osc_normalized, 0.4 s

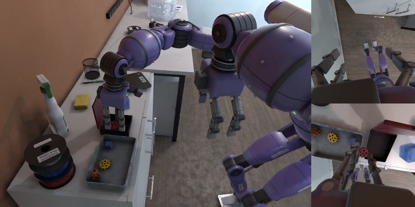R 741 -103 102, 6 -1 -100, -30 -95 0, 34. L 476 107 279, 0 0 -100, 0 -100 0, 128. Camera 719 506 688, -16 -75 -64, -98 18 3

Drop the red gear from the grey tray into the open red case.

[-0.023, -0.337, -0.174, -0.011, -0.013, 0.052, 0.54, 0.000, 0.000, 0.000, 0.000, 0.000, 0.000, -1.00]
